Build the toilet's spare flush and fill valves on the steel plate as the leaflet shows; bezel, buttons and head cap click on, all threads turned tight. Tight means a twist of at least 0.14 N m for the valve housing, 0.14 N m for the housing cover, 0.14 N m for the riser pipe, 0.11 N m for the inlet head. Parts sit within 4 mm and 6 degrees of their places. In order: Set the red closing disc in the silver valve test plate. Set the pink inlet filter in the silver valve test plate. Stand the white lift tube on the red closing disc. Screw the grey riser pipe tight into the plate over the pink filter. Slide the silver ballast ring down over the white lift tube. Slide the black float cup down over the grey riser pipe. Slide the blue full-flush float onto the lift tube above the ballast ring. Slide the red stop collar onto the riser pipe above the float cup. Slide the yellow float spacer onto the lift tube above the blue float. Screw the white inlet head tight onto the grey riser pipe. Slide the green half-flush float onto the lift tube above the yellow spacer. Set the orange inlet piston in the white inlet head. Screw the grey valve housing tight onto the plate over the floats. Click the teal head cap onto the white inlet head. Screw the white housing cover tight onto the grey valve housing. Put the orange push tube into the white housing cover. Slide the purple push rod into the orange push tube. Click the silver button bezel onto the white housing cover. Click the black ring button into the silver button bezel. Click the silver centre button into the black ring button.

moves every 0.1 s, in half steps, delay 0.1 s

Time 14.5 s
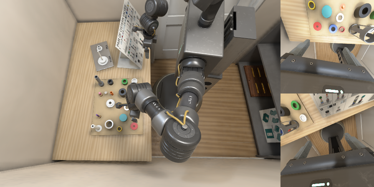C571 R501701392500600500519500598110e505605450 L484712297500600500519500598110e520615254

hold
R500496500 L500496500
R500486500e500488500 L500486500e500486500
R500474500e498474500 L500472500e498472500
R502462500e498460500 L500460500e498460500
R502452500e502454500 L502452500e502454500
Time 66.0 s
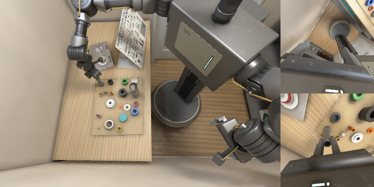C571 R413730358500600500582500443023e426630409 L564645256508599507459497591110e622557245

R498452502
R494444510
R479448536500496500500
R463456567500490500500
R457466589500484500500e513472574
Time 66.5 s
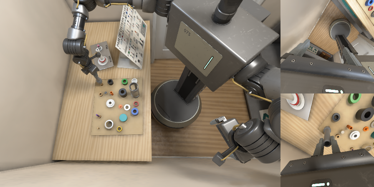C571 R412719361500600500583500444023e427624415 L564645256508599507459497591110e622557245

R459474601500478500500
R464480608500472500500
R468484608500470500500
R476488610502468500500
R484492610502468500500
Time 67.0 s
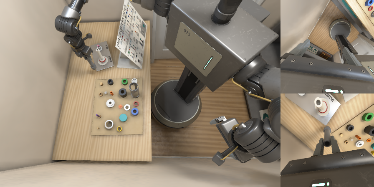C571 R401712387500600499593500463023e431620436 L564645256508599507459497591110e622558245

R490494612502468500500
R496498614500468500500
R504502614500470500500
R510506612500474500500e545516573
R515510602502480500500e545516567
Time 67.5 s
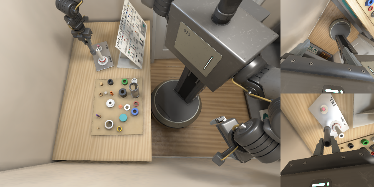C571 R399711417500600499600500491023e441623456 L564645256508599507459497591110e622558245

R519516588502484500500e541520557
R517520560
R510518534500496500500
R504510512
hold
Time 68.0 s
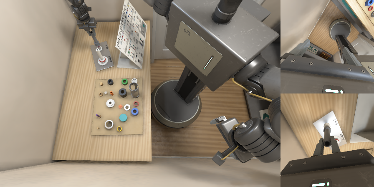C571 R403715436500600500600500503023e450627469 L564645256508599507459497591110e622557245

R500500498
hold
hold
R500502498
R498508498
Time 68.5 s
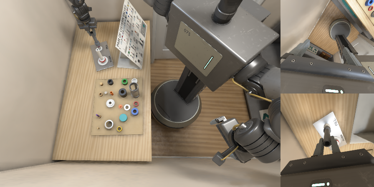C571 R403716437500600500600500503023e450627469 L564645256508599507459497591110e622557245

R500514498
R500520498
R500522500
R500524500
R500524500
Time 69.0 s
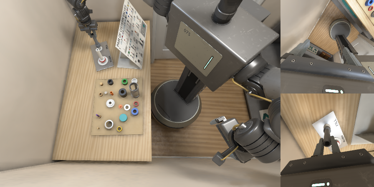C571 R403721436500600500600500503023e449628468 L564645256508599507459497591110e622557245

R500522500
R502518500e498512498
R502516500e498512498
R502512500e498508500
R500508500500504500500
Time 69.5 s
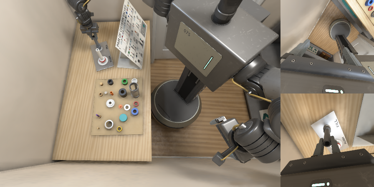C571 R403726436500600500600500503023e448630467 L564645256508599507459497591110e622558245

R500504500500520500500
R500502500500542500500
R500502500500576500500
R500502500500604500500
R500502500500620500500
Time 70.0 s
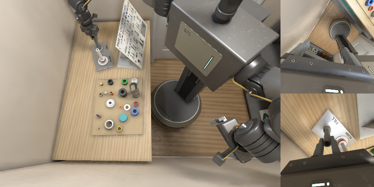C571 R403727436500600500593500463023e448630467 L564645256508599507459497591110e622557245

R500502500500624500500
R500502500500624500500
R500502500500622500500
R500502500500622500500
R500502500500622500500e498498500
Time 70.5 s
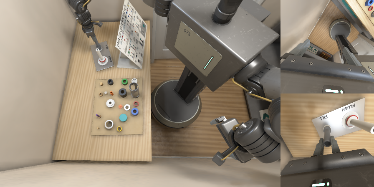C571 R403727437500600500508500400023e448632467 L564645256508599507459497591110e622557245

R500502500500622500500
R500502500500622500500
R500502500500622500500
R500502500500622500500
R500502500500622500500
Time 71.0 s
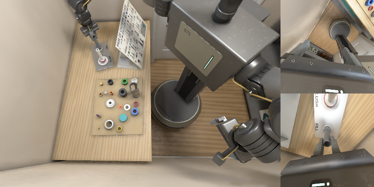C571 R403727437500600500414500448023e448632467 L564645256508599507459497591110e622557245

R500502500500624500500
R500502500500624500500e500498502
R500502500500624500500
R500502500500622500500
R500502500500622500500
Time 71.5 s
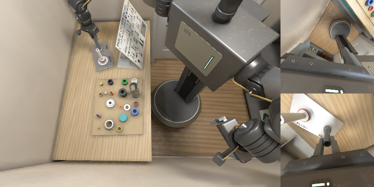C571 R403727437500600500416500554023e449632467 L564645256508599507459497591110e622557245

R500502500500622500500
R500502500500624500500
R500502500500622500500e498498500
R500502500500616500500
R500502500500572500500
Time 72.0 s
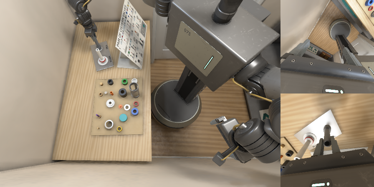C571 R403727437500600500511500599023e449633467 L564645256508599507459497591110e622557245

R500502500500528500500
hold
hold
R500502500500500500510
hold
hold
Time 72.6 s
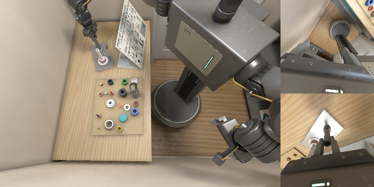C571 R403727436500600500533500594023e449633467 L564645256508599507459497591110e621557245

hold
R500500500500490500500
R500498500500450500500
R500498498500406502500
R500500498500382502500
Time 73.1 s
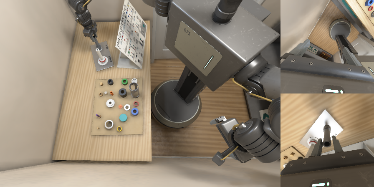C571 R403727437500600500519500598033e449633467 L564645256508599507459497591110e622557245

R500500500502378500500
R500500502502376500500
R500500500500378500500e498492498 Le500502500
R500500500500378500500
R500498500500378500500
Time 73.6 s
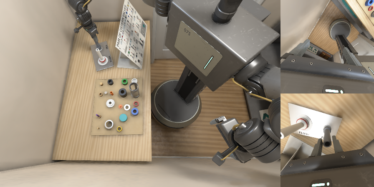C571 R403727437500600500422500562033e449632467 L564645256508599507459497591110e622557245

R502500500502378500500
R500500500500376500500
R500500500500376500500
R500500500500378500500
R500500500502378500500
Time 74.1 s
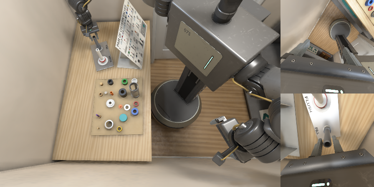C571 R403727436500600500410500457033e449632467 L564645256508599507459497591110e622557245

R500500500502378500500e496494498
R500500500500378500500
R500498500500380500500
R500500500500378500500
R500500500500376500500
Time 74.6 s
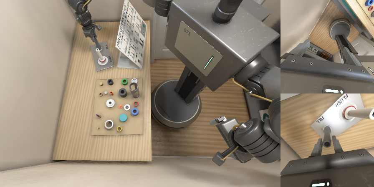C571 R403727436500600500498500400033e448631467 L564645256508599507459497591110e622557245

R500500500500376500500
R500498500500384500500e500492500 Le500502500
R500500500500408500500
R500498498500436500479
R502500500500468500500
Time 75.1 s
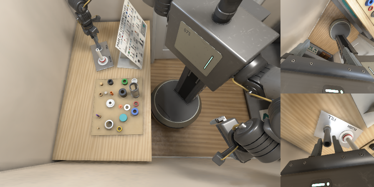C571 R403727436499600500585500447033e448630467 L564645256508599507459497591110e622557245

hold
hold
R502500500500508500500
R502500500500548500500
R502500500500590500500
